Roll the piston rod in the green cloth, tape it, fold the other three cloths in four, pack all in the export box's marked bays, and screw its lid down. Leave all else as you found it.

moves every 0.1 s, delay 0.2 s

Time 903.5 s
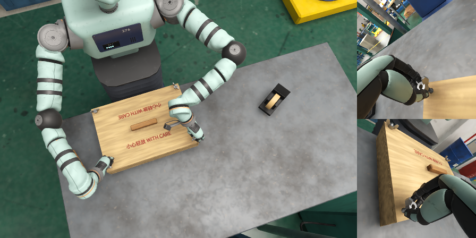C572 R428778291500600500545500589010t513527604i518551605m504550605e380738328 L520778322500600500420500559010t513473605i517449605m503453605e552715388

hold
R499498502 L499498501
hold
hold
hold
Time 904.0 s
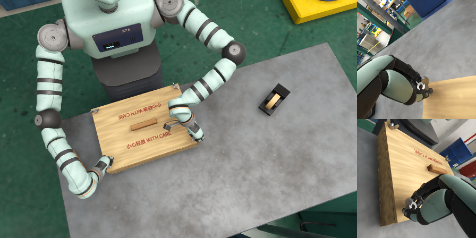C572 R428778291500600500545500589010t513527604i518551605m504550605e379738328 L519778322500600500420500559010t513473605i517449605m503453605e552715387

R501499501 L501499501
R502499501 L502500501499501500500
R502499502t501510497 L501501502
R501500502 L500501502
hold
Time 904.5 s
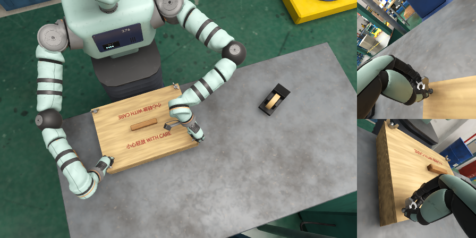C572 R429779291500600500545500589010t513527604i518551605m504550605e380738328 L520778322500600499420500560010t513473605i517449605m503453605e553715388

R499500501 L500500501
R499500501 L500500501
R499500501 L500501501
R500501502 L500501501t500485495
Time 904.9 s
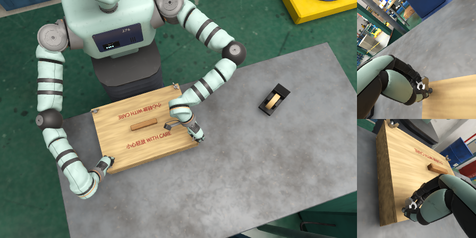C572 R429779291500600500545500589010t513527604i518551605m504550605e380739328 L520779322500600499420500560010t513473605i517449605m503453605e553716388

R500501502 L499501501
R499501502 L499501501
R499500501
hold
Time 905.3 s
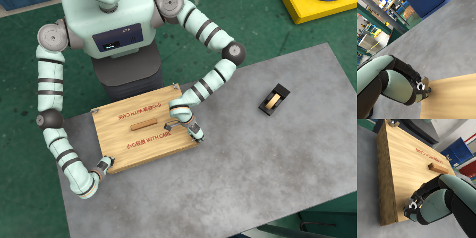C572 R429780291500600500545500589010t513527604i518551605m504549605e380739329 L520780322500600500420500560010t512473604i517449605m503452605e552716388

hold
R499500502t501511497m500494498 L500500501
R500502502 L500502501t503485495
R500502501t501512497i499493498 L499503501
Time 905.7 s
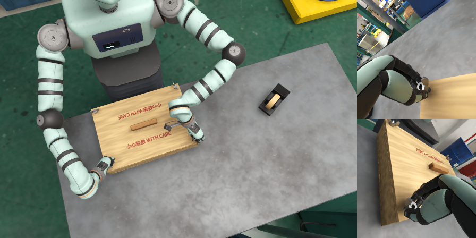C572 R429781291500600500545500589010t513527604i518551605m504549605e381739329 L520781322500600499420500560010t512473604i517449605m503452606e552717388

R499502501 L499502501
R499501502 L500501501
R500501502 L500501501
R500501501 L499501501
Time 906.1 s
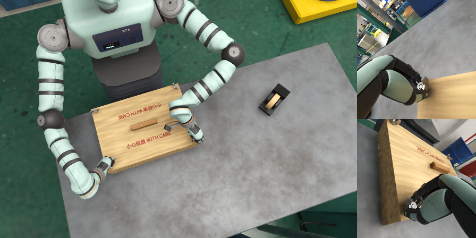C572 R429783291500600500545500589010t513527604i517551605m503549605e381740329 L520782322500600500420500560010t512473604i517449605m503452606e552718388

R499500501t501513495i500492497 L499500502
Rt501515495i500491497
R499500501m500494498
Rm500493497
hold
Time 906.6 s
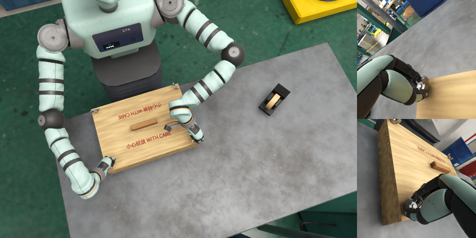C572 R429783291500600500545500589010t514527604i518550605m503549605e381740329 L520783322500600499420501560010t513472604i517448605m503452605e552718388

R499500501500502500500 L500500501500501500500
R499500501500508500500 L500500501500507500500
R499500501499514500500 L499499501500514500500
R499500501499517500500 L499499501500517500500
R499499501500518500500 L500499501500518500500
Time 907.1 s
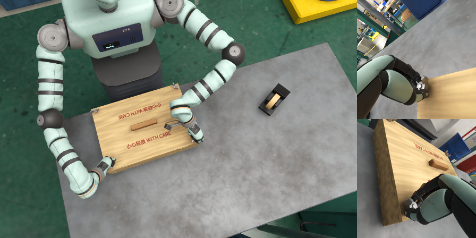C572 R429783291500600499557501582009t513527604i518550605m503549605e378742330 L520783322500600499429501571009t513472604i517448605m503452605e554719390

R499500501500518499500 L499500501500518500500
R499500501500518499500 L499499501500518500500
R499500501500518500500e489512507 L499499501500518501500
R499500501500518500500 L499500501500518501500
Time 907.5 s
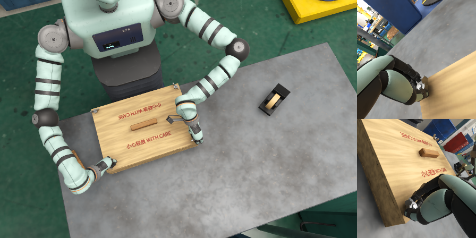C572 R429783291500600499575500566009t513527604i518550605m503549605e371746332 L520783322500600499448501585009t514473604i517448605m503453605e558719395

R499499502500518500500 L499499502500517500500
R499500501500518500500 L499499502500517500500
R499500501500518499500 L499499501500518500500
R499499502500518499500 L499499501500518500500
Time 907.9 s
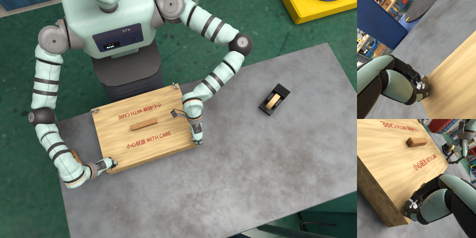C572 R429783291500600499591500541010t513527604i518550605m503549605e366750335 L520783322500600500475500597009t514472604i517448605m503453605e561719400

R499499502500517500500 L499499501500518500500
R500500501500517500500 L499499501500517501500
R500500501500518500500 L499499502500517501500t499485495
R499499502500518500500 L499500502500518500500
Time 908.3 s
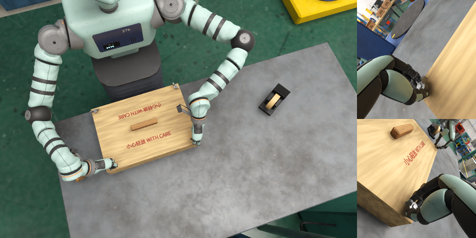C572 R429783291500600499598500519010t512527604i518550605m503549605e360753339 L520783322500600500499500600009t514472604i517448605m503453605e563718403

R499500502500518500500 L499500501500518500500e500493500
R499500501500518499500 L499499501500517500500
R499499501500518499500 L499499502500517500500
R499499501500518500500e496507506 L499500502501518500500
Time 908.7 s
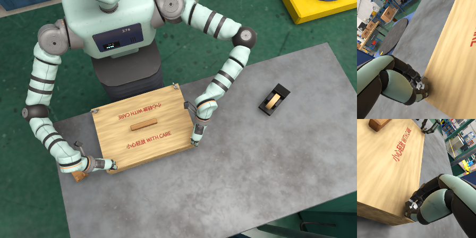C572 R429783292500600499600500492010t512527604i518549605m503549605e356755342 L520783322499600500525501597009t512472604i517448605m503452605e563715405

R500500502500518500500 L499499501501518500500
R500500502500517500500 L499499501500518500500
R499499501500517500500 L499499502500518500500
R499499501500518500500 L500499502500518499500
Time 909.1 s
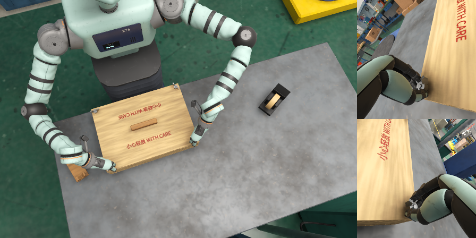C572 R429783292500600499594500466010t512527604i518549605m503550605e354757344 L520783322499600500550500587010t512472604i517448605m503452606e563715404

R500500502500518500500 L500499501500517499500
R500499502500516500500 L499499502500516500500
R499499502500510500500 L499499502500511500500
Lt502486495
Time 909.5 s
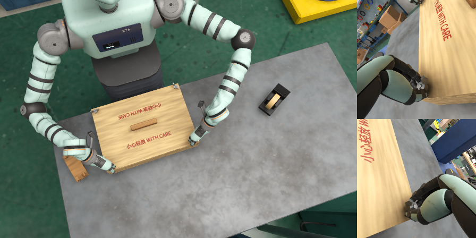C572 R429783291500600499582500443010t512527604i518550605m503550605e352758346 L520783322500600500571500571010t512472604i517448605m503452606e562719403

hold
Rt504515495
hold
R500499502e493485493
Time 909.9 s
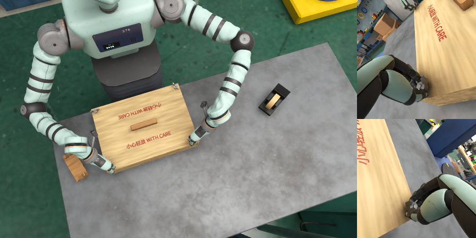C572 R429783291500600499580500440010t512527604i518550605m503550605e352758346 L520783322500600500573500568010t512472604i517448605m503452606e562719403

Re485467487
Re484460485
Re488459486
Re492460487
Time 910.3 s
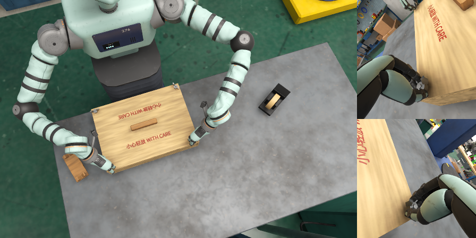C572 R429783291500600499580500440010t512527604i518550605m503550605e347747342 L520783322500600500573500568010t512472604i517448605m503452606e562719403

Re497461488
Re499463490
Re503464490
Re505471492
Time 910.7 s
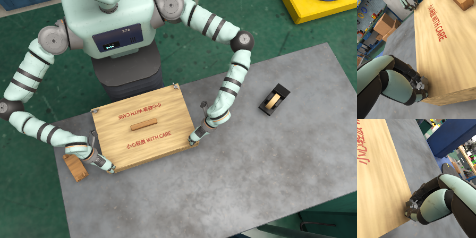C572 R429783291500600499580500440010t512527604i518550605m503550605e344729337 L520783322500600500573500568010t512472604i517448605m503452606e562719403

R499499502
hold
hold
R500500502501508500500 L500499502500507500500
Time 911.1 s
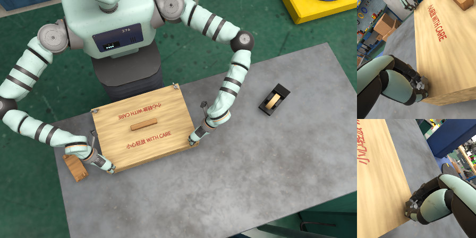C572 R429783291500600499580500440010t512527604i518550605m503550605e345722335 L520783322500600500573500568010t512472604i517448605m503452606e562719403

R500500502501516500500 L500499502500515500500
R500500502501518500500 L499499502500518500500
R500500502500518500500 L499499502500519500500
R500500502500519500500 L499499502500519500500
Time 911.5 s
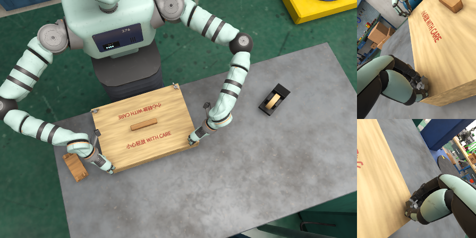C572 R429783291500600501568501427009t513528604i518550605m503550605e346722335 L520783322499600500584500554010t513472604i517448605m503452606e561722401

R500500502500519500500 L499499502500519500500
R500500502500519500500t504514495i499491496m501492496 L500499502500518499500
R500500502500519500500 L500499502500518499500
R500499502500519500500 L499499502500518500500
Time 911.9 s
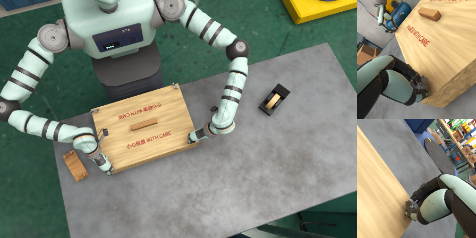C572 R429783291500600501545500411009t513528604i518550605m503550605e348724334 L520783322499600500596501529010t513472604i517448605m503452605e558725396

R500499502500518501500 L500499502500519500500e487501484
R500499502500518501500 L500499502500519499500
R501499502499519500500 L499499502500518499500
R501499502500519500500e516501493 L500499502500518499500
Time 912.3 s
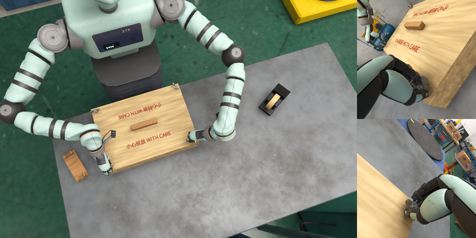C572 R429783291500600501519501402009t515528604i517551605m503549605e353725332 L520783322499600500600501501010t512473604i517449605m503452605e553726390

R501499502500518500500 L500499502500518500500e484508485
R500499502500518500500 L500499502500518500500
R501499502500519501500t501514496 L500499502500518499500
R501499502500519501500 L500499502500518499500e481506485
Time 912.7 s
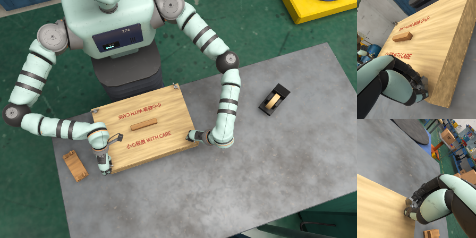C572 R429783291501600500491500400009t515528604i517551604m503549605e358725329 L520783322499600500596501473010t513473604i517449605m503453605e547728384

R501499502500519500500 L500499502500518499500
R501499502500518500500 L500499502500519499500
R501499502500517500500 L500499502500517500500
R501499502500511500500 L500499502500510500500
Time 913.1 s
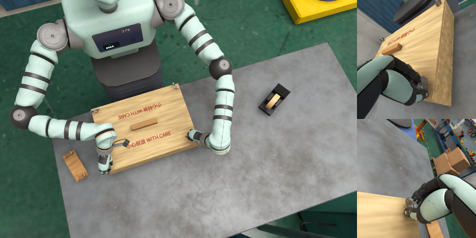C572 R429783291501600500464500407009t514528604i517551604m503549605e365725327 L520783322500600500585500447010t513473604i517449605m503453605e540729379

hold
hold
R501498502t500514495m501493497 L500497502
R501497502 L500496502
R501496502 L500496502
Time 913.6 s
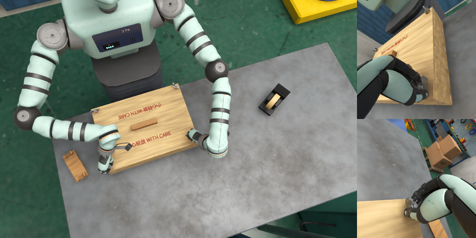C572 R429783291501600500455500411009t514528604i517551604m503549605e367725327 L520783322500600501580500440010t513473604i517449605m503453605e538729377

L500495502
R501496502
hold
hold
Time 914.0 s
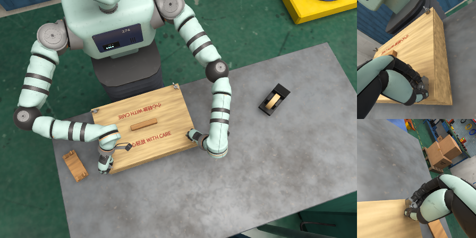C572 R429783291501600500455501411010t514528604i517551604m503550605e367724327 L520782322500600501580500440010t513473604i517448605m503452606e538729377

R500498503t500511497i500493498m501494498 L500498502t502489497i500510497
R500499503t500504499i500498499m500498499 Lt501496499i500503499m500501499
R501499502t500499500i500501500m500501500 L500498503t500501500i500499500m500499500
Rt500498500m500501500 Lt500501500m500498500
Rt500498500i500501500m500502500 Lt500502500i500498500m500498500
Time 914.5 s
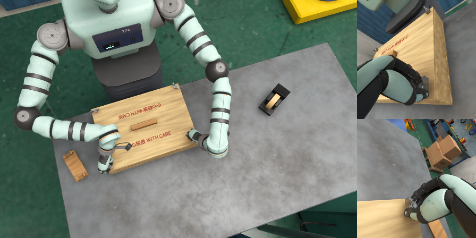C572 R430783291501600500455500411012t514527605i518552605m503551606e367725327 L520782322500600501580500440012t513474605i517447605m503452606e538729377

Rt500497500i500502500m500502500 Lt500502500i500498500m500497500
Rt500494500i500506500m500507499 Lt500505500i500494500m500492500
R500498501t500490500i500512500m500512499 Lt500510500i500490500m500486500
R500494501i500510500m500511499 L500494501t500508500i500492500m500488500
R499489501t499494500i500505500m500506500 L500489501m500493500
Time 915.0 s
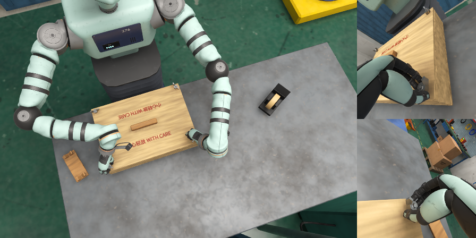C572 R430783291501600500455500411021t513523605i518556605m503556605e368725327 L520782322500600501580500440020t513478605i517443605m503446606e538729377

R499485502m500501500 L499486502
R500484502 L499485502
R500489501500497500500 L500489502500496500500
R500495501499493500500 L500495501499492501500
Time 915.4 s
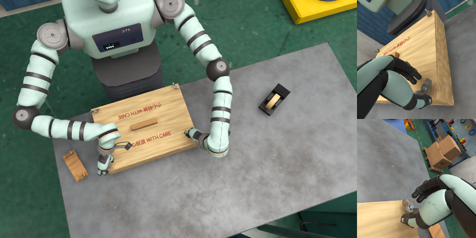C572 R430779291501600500455500411035t513516605i518564605m503564605e367722326 L520778322500600501580500440035t513484605i517437605m503437606e539726377

R500497501499490500500 L500498501499487501500e508507507
R500498502499487499500 L501497501499484501500
R500497502499485499500 L501498502499482501500
R500497502499485499500 L500498502499482501500
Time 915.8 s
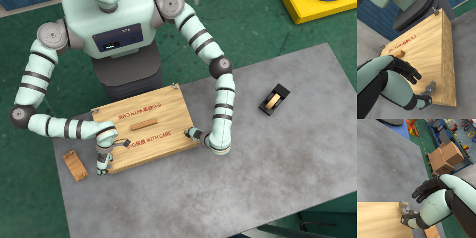C572 R430777291501600499466500406036t513515605i518563605m503564605e363722327 L520776322499600500588501453035t513484605i517437605m503437606e544727381

R500497502499485499500 L500497501499482502500
R500498502499485499500 L500497501499482502500
R499498502499485499500 L500497501498482501500
R499498502499486499500 L501498501498481501500
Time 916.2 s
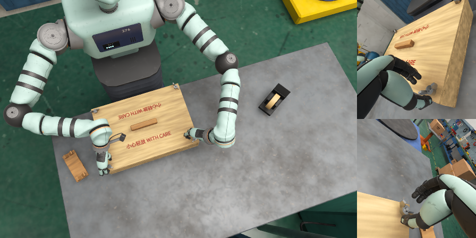C572 R430776292503600498491498400035t513515605i518563605m503564605e357723329 L520776322498600498598502482035t513484605i517437605m503437606e550729388

R500497501498486498500 L501498501499481502500
R500497501498485499500 L500498501499482502500
R500497502499485499500 L500498500499482501500
R500497502499485499500 L500497501499482501500
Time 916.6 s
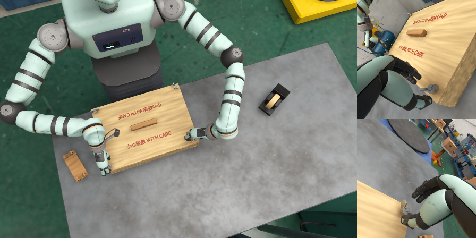C572 R430776292505600497511496401035t513515605i518563605m503564605e351724332 L521776321497600495600503507035t513484605i517437605m503437606e556730395

R499498502499485499500 L500497501498482502500
R500498502499487499500 L500498501498484502500
R500498501499492499500 L500498501499490501500
hold
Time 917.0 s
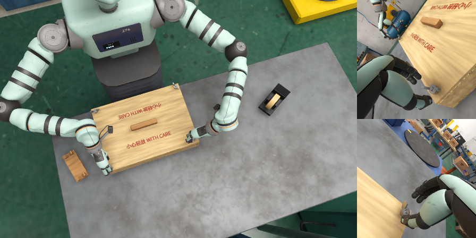C572 R430775292506600497533495406035t513515605i518563605m503564605e347723334 L521775321497600492594506534035t513484605i517437605m503437606e560731402

hold
hold
hold
R500497502500494500500 L499498501500492500500
